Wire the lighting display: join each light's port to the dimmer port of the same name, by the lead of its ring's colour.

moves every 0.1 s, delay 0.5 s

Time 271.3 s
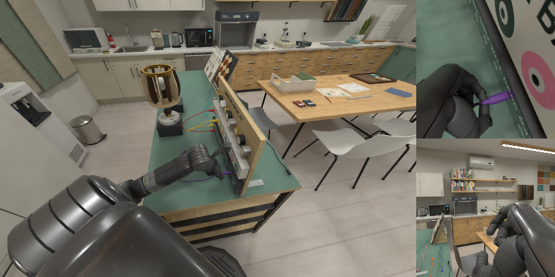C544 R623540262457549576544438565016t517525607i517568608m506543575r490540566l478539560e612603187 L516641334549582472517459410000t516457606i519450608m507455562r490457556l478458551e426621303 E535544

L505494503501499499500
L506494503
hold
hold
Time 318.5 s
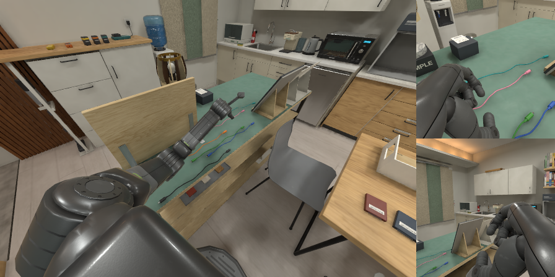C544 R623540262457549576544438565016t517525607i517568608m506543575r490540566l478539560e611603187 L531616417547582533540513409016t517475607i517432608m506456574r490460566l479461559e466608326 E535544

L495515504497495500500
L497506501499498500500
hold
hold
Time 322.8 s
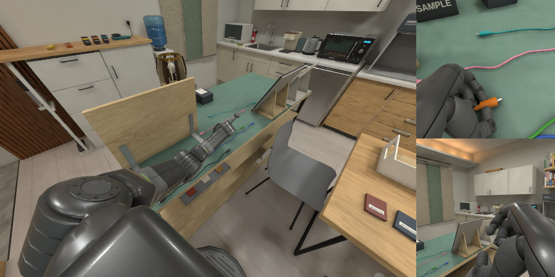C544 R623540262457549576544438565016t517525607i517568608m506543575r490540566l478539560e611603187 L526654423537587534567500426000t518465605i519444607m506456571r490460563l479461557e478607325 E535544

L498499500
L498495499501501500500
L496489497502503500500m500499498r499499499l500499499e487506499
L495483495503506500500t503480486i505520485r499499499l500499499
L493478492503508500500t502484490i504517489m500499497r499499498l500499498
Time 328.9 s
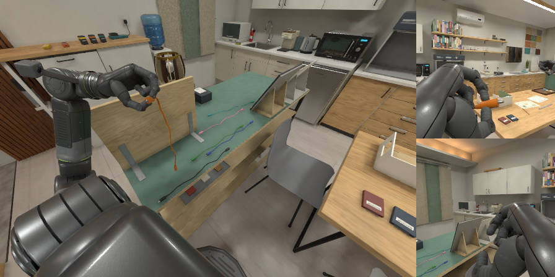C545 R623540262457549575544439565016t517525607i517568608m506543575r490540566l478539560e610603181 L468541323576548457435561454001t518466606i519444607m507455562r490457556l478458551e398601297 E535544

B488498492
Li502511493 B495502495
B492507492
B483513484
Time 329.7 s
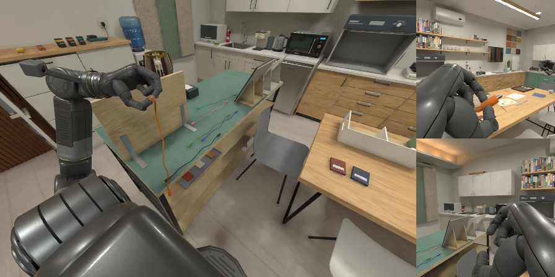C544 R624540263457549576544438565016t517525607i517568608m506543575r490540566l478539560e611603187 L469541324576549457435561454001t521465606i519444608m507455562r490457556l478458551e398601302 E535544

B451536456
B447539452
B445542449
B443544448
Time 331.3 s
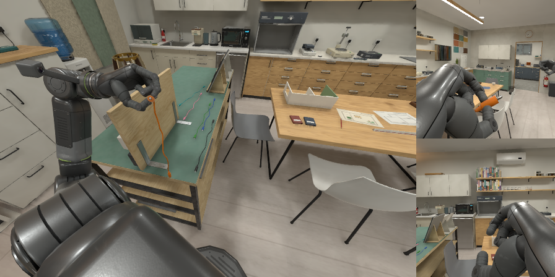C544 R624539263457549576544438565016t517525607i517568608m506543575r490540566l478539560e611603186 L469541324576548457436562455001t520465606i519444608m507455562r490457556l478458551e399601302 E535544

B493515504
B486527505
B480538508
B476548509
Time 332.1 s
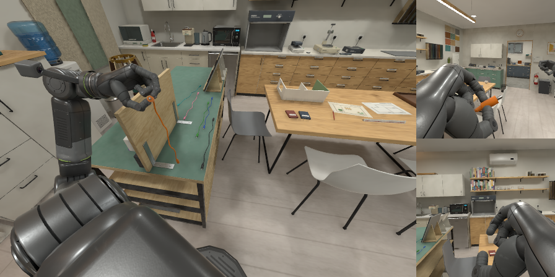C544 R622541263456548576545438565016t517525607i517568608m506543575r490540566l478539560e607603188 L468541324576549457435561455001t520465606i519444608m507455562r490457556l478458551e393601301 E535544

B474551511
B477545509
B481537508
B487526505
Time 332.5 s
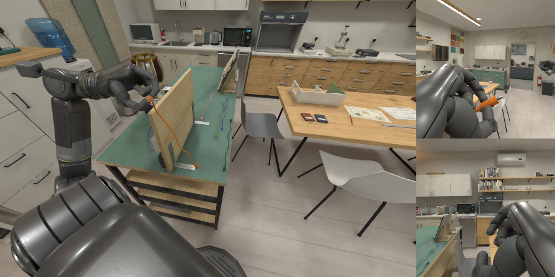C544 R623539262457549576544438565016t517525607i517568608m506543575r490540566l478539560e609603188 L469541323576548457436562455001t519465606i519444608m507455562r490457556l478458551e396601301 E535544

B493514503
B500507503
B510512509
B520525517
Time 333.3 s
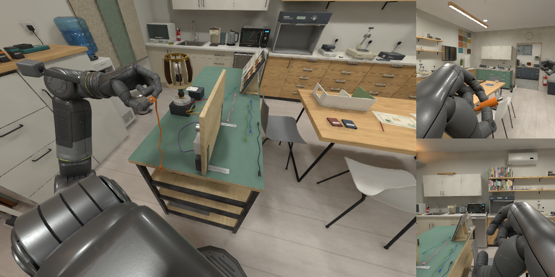C544 R624540262457549576544438565016t517525607i517568608m506543575r490540566l478539560e613603190 L470541323576549457435562455001t518465606i519444608m507455562r490457556l478458551e399601303 E535544

B518524516
B507510507
hold
hold
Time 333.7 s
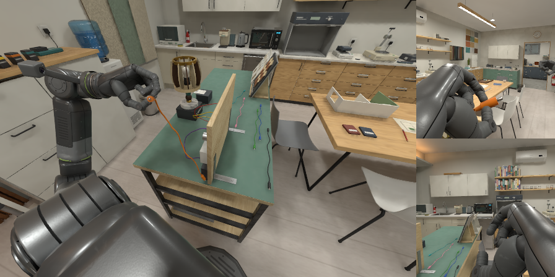C544 R623540263457549576544438565016t517525607i517568608m506543575r490540566l478539560e612603191 L468541325576548457436561454001t518465606i519444608m507455562r490457556l478458551e397601303 E535544

hold
hold
hold
hold
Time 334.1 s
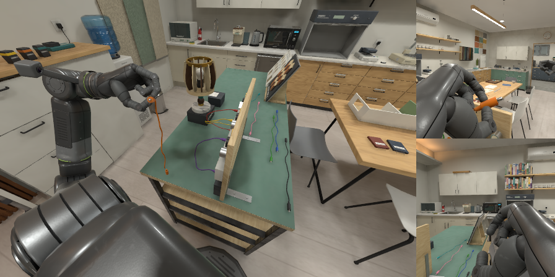C545 R624540261457549576544438565016t517525607i517568608m506543575r490540566l478539560e613603184 L469541322576548457435561454001t518465606i519444608m507455562r490457556l478458551e400601299 E535544

hold
hold
hold
hold
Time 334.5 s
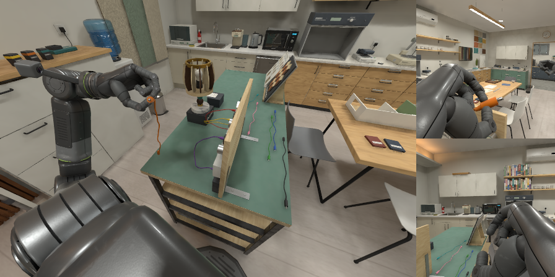C544 R623539262457549576544438565016t517525607i517568608m506543575r490540566l478539560e612603188 L469541323576549457435562455001t518465606i519444608m507455562r490457556l478458551e399601302 E535544

hold
hold
hold
hold
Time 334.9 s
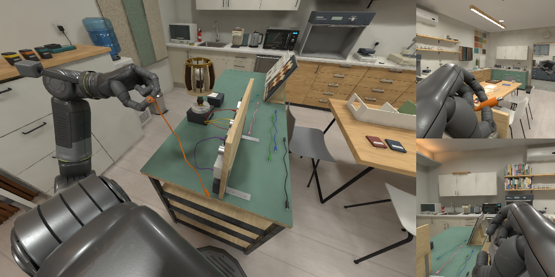C544 R623539262457549576544438565016t517525607i517568608m506543575r490540566l478539560e612603187 L469541323576548457435562455001t518465606i519444608m507455562r490457556l478458551e399601301 E535544

hold
hold
hold
hold
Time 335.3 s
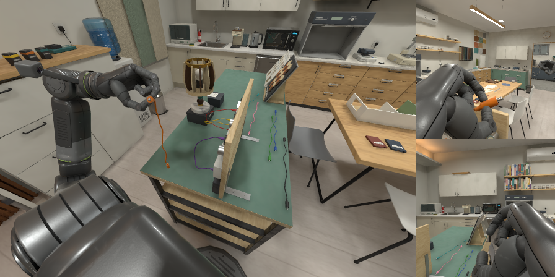C544 R623539262457549576544438565016t517525607i517568608m506543575r490540566l478539560e612603187 L469541323576548457435562455001t518465606i519444608m507455562r490457556l478458551e399601301 E535544

hold
hold
hold
hold
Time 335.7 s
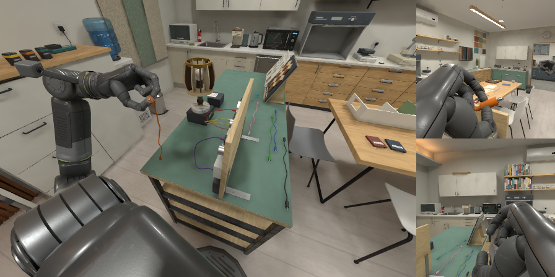C544 R623539262457549576544438565016t517525607i517568608m506543575r490540566l478539560e612603187 L469541323576548457435562455001t518465606i519444608m507455562r490457556l478458551e399601301 E535544

hold
hold
hold
Li502512492
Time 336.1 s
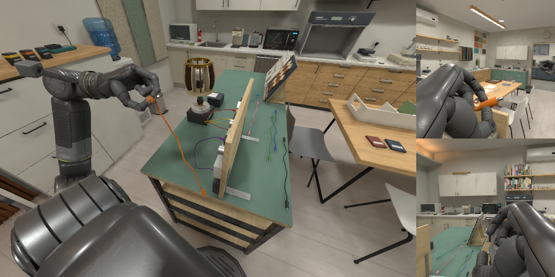C544 R623539262457549576544438565016t517525607i517568608m506543575r490540566l478539560e612603187 L469541323576548457435562455001t518465606i519444608m507455562r490457556l478458551e399601301 E535544

hold
hold
hold
hold
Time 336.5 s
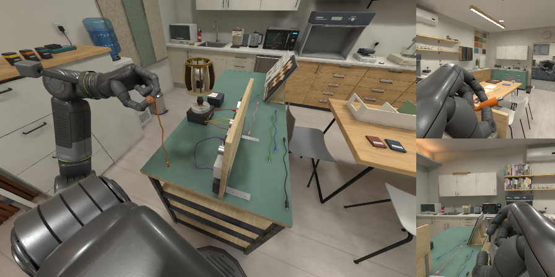C544 R623539262457549576544438565016t517525607i517568608m506543575r490540566l478539560e612603187 L469541323576548457435562455001t518465606i519444608m507455562r490457556l478458551e399601301 E535544

hold
Lt503489494
hold
hold
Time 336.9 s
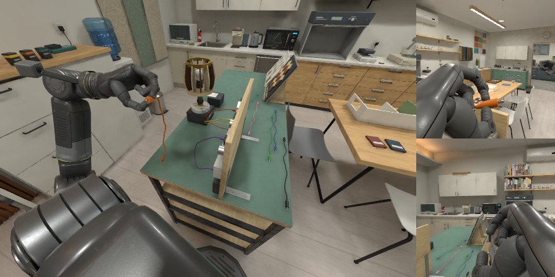C544 R623539262457549576544438565016t517525607i517568608m506543575r490540566l478539560e612603187 L469541323576548457435562455001t517465606i523445607m507455562r490457556l478458551e399601301 E535544

hold
Lt504489494i498512492
hold
hold
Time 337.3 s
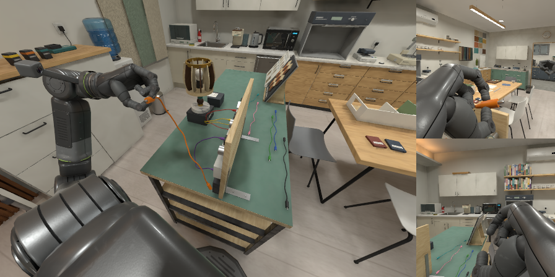C544 R623539262457549576544438565016t517525607i517568608m506543575r490540566l478539560e612603187 L469541323576548457435562455001t517466606i523445607m507455562r490457556l478458551e399601301 E535544

hold
Li501511493
hold
hold
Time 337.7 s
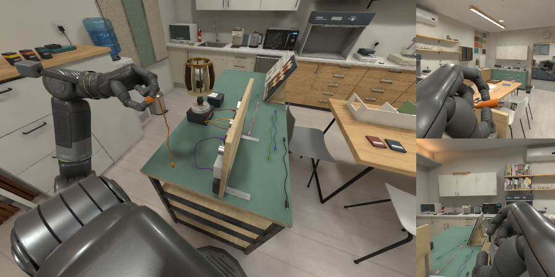C544 R623539262457549576544438565016t517525607i517568608m506543575r490540566l478539560e612603187 L469541323576548457435562455001t518466606i522444607m507455562r490457556l478458551e399601301 E535544

hold
hold
hold
L501499505
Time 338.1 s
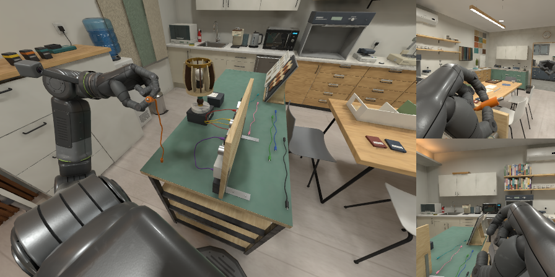C544 R623539262457549576544438565016t517525607i517568608m506543575r490540566l478539560e612603187 L469541323576548457435562455001t519466606i519444607m507455562r490457556l478458551e399601301 E535544

L502499510
L504499516500499500500
L505500520
L505500525500498500500
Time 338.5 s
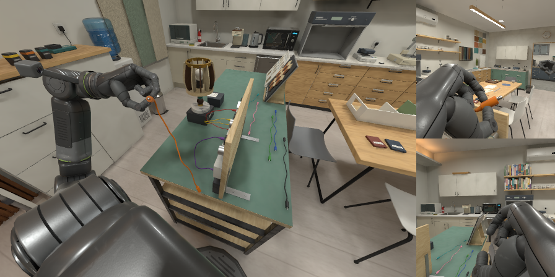C544 R623539262457549576544438565016t517525607i517568608m506543575r490540566l478539560e612603187 L469541323576548457435562455001t520466606i519444607m507455562r490457556l478458551e399601301 E535544

L506499530500498500500
L507499536500498500500
L508499541500497500500
L509499546500497500500t501486493i503513492e496477515
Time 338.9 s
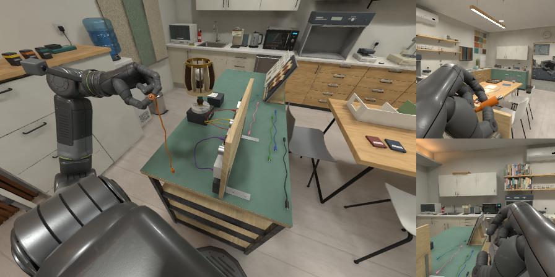C544 R623539262457549576544438565016t517525607i517568608m506543575r490540566l478539560e612603187 L469541328577548458436561454001t520466606i519444607m507455562r490457556l478458551e399599303 E535544

L510499550500497500500t501483491i503515490
L510499553500496500500t502481489i504517488
L510499553500496500500t502479487i504519486
L511499551500496500500t503477485i505521484
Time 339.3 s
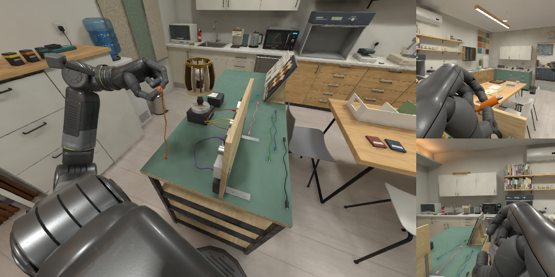C544 R623539262457549576544438565016t517525607i517568608m506543575r490540566l478539560e612603187 L472540340577548459437562453001t520466606i519444607m507455562r490457556l478458551e398594308 E535544

L510499549t503476484i505522482
L509499546501497500500
L507498544501496500500
L508498542e532500528
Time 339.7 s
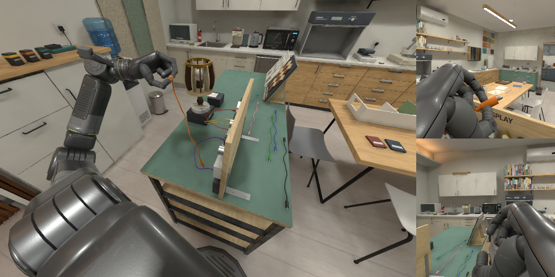C544 R623540262457549576544438565016t517525607i517568608m506543575r490540566l478539560e612603187 L475540359579548462439561450001t519465606i519444607m507455562r490457556l478458551e398582316 E535544

L509499542500497499500
L511499540500498500500
L509498536500497500500t502479487i505521485
L507498531t502477485i505522483
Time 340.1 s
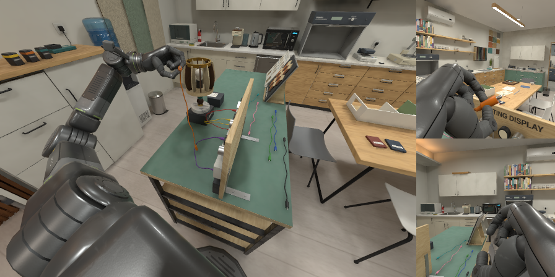C544 R623540262457549576544438565016t517525607i517568608m506543575r490540566l478539560e612603187 L479541378580549465440561448000t520465605i519444607m507455562r490457556l478458551e402572324 E535544

L505499526500498500500i505522482
L504498520
L503498515500498500500
L502499510t502481489i505519486r499500499
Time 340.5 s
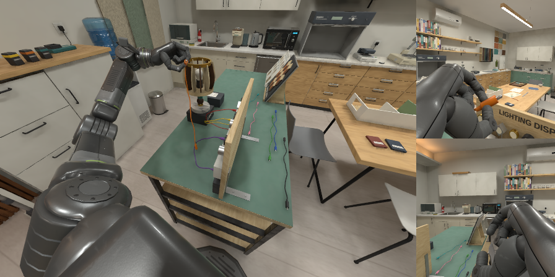C544 R623539262457549576544438565016t517525607i517568608m506543575r490540566l478539560e612603187 L482540395581548468442562446000t520465605i519444607m507455562r490457556l478458551e417571335 E535544

L501499505t501485492i503516490m500499498r499499498l500500499
Lt500490495i502512493
Li502511493m500500499r500500499
Lm500501501
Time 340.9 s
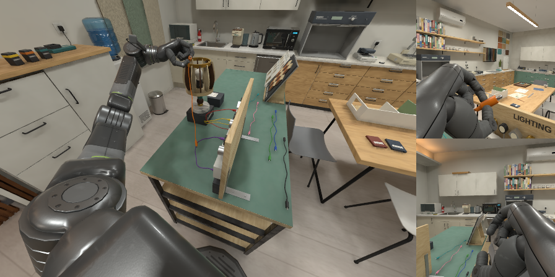C544 R623539262457549576544438565016t517525607i517568608m506543575r490540566l478539560e612603187 L484540405582548469443561445000t519465606i519444608m507455562r490457556l478458551e425567340 E535544

hold
hold
Lt505489494i495510493m500500501r500500501l501500501
L499498497
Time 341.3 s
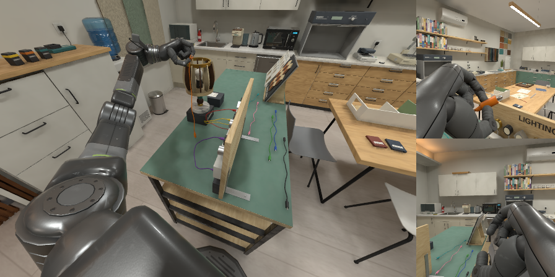C544 R623539262457549576544438565016t517525607i517568608m506543575r490540566l478539560e612603187 L484540407582548470444561444001t519465606i521444608m507454561r489456555l478458550e427566341 E535544

hold
hold
Li502510494
hold
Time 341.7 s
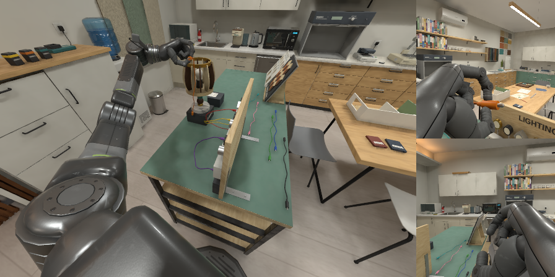C544 R623539262457549576544438565016t517525607i517568608m506543575r490540566l478539560e612603187 L484540407582548470444561444000t516465606i526446607m507455562r490456555l478458550e427566341 E535544

hold
hold
hold
hold
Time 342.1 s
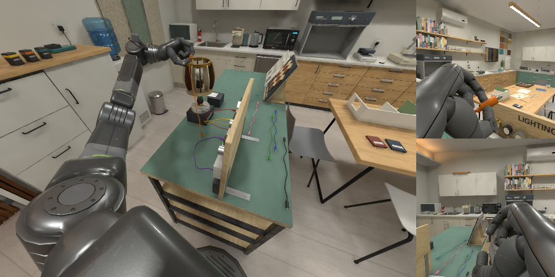C544 R623539262457549576544438565016t517525607i517568608m506543575r490540566l478539560e612603187 L484540406582548470444561444001t520466606i519444607m507455562r490456556l478458551e426567340 E535544

L503510496
L506521493500499502500
L508530490497496507500
L507529487494493511500
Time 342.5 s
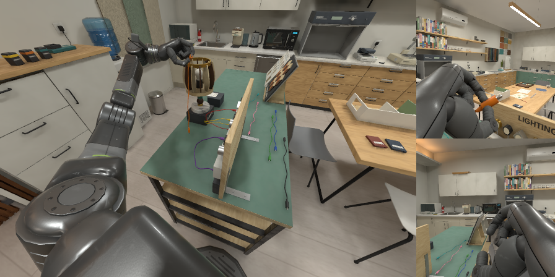C544 R623539262457549576544438565016t517525607i517568608m506543575r490540566l478539560e612603187 L484540406582548470444561444001t520466606i519444607m507455562r490456556l478458551e426567340 E535544

L507528482492491514500e464504479
L507526478492490515500e462497478
L507524474491490515500t500487494i503512493
L507523472491491515500
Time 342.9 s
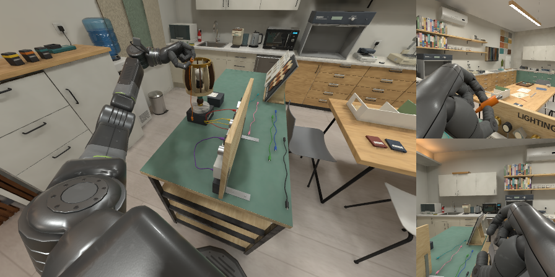C544 R623540262457549576544438565016t517525607i517568608m506543575r490540566l478539560e612603187 L485546405582549471444560444001t520466606i519444607m507455562r490456556l478458551e422572338 E535544

L506521471490491516500t500485492i503514491
L505520471490492516500t501482490i504516489
L505521471490492515500t502480488i505518487
L505522472490492515500t502478486i505520485
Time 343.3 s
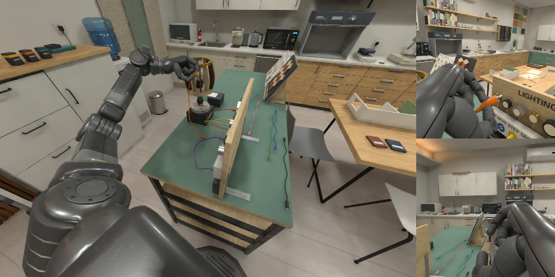C544 R623539262457549576544438565016t517525607i517568608m506543575r490540566l478539560e612603187 L488557399575561475442543431001t520466606i519444607m507455562r490456556l478458551e409572330 E535544

L504524472489492515500
L504524474488493515500t502483490i504517488
L503526474487493515500t501486492i503514490
L504527475487494515500i503514491
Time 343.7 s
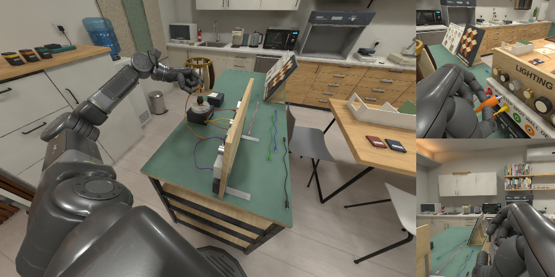C544 R623539262457549576544438565016t517525607i517568608m506543575r490540566l478539560e612603187 L490566387564573474444521420001t519465606i519444608m507455562r490456556l478458551e399564323 E535544

L503528477487494514500t500489495i502511493
L503530478487495514500
L502532479486495514500
L502534481487495513500t502489494
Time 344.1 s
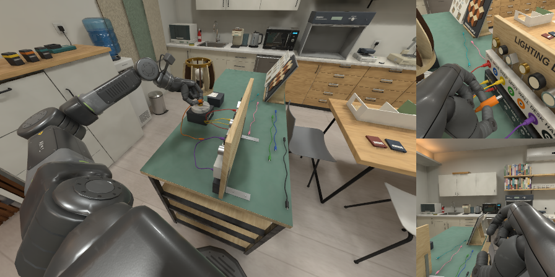C544 R623539262457549576544438565016t517525607i517568608m506543575r490540566l478539560e612603187 L491577376551580468451497413000t519465606i519444608m507455562r490456556l478458551e397561322 E535544

L502541481490497509500
L502548482494498505500
L502553485
L503555489499500501500t504488494i496511493
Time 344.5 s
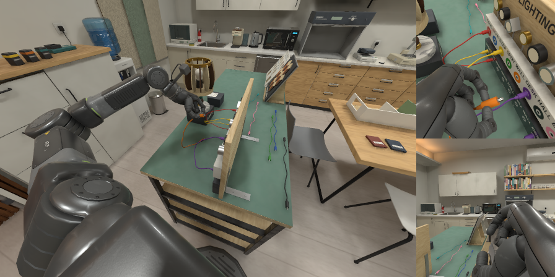C544 R623539262457549576544438565016t517525607i517568608m506543575r490540566l478539560e612603187 L491588367538582458461473412000t517465606i524445608m507455562r490456556l478458551e400564324 E535544

L504556494
L506556497t505488493
L512554496t502486492i499513492
L519549493
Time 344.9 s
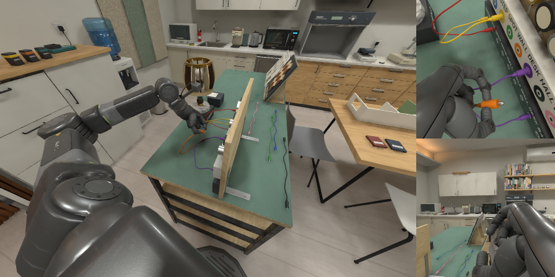C544 R623539262457549576544438565016t517525607i517568608m506543575r490540566l478539560e612603187 L492605359531580449468458415000t517465606i525445607m507455562r490456556l478458551e400567324 E535544

L523534491t501485492i501515491
L522518492t502482490i503517489e515517505
L515506495t502480488i504519487
Lt501484491i503516490m500500499r500500499
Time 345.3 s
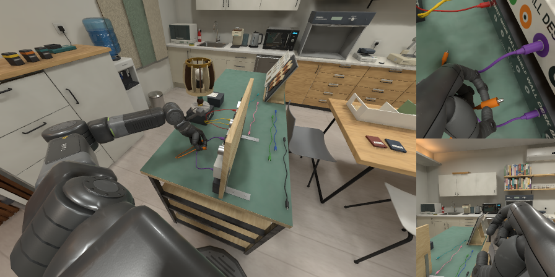C544 R623539262457549576544438565016t517525607i517568608m506543575r490540566l478539560e612603187 L494627357531580449468458415001t519465606i522444608m507455562r490456556l478458551e402575323 E535544

Lt501488494i503513493
L499499499
Lm500500501
hold
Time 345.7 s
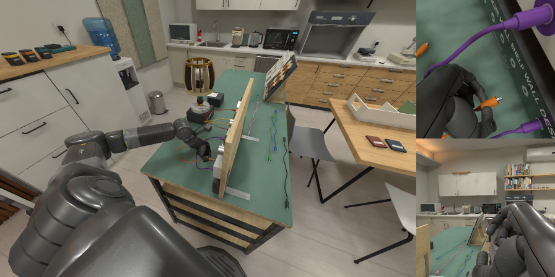C544 R623540262457549576544438565016t517525607i517568608m506543575r490540566l478539560e612603187 L502640354531580449468458415000t518465606i519444608m507455562r490456556l478458551e407583325 E535544

hold
hold
hold
L504500498
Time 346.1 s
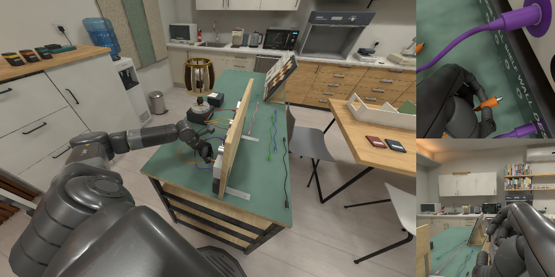C544 R623540262457549576544438565016t517525607i517568608m506543575r490540566l478539560e612603187 L503640354531580449469458415001t518465606i518444608m507455562r490457555l478458551e408583325 E535544

L508500496
L511500495501501501500
L511500495
L510499496
L508498497
